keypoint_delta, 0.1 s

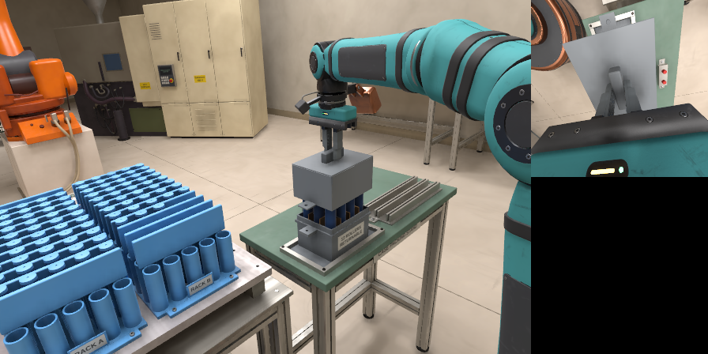R 144 304 852, 0 100 0, -66 0 76, 18. Camera 536, -3 38 92, 100 8 0

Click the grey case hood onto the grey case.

R500541499489499514512499488
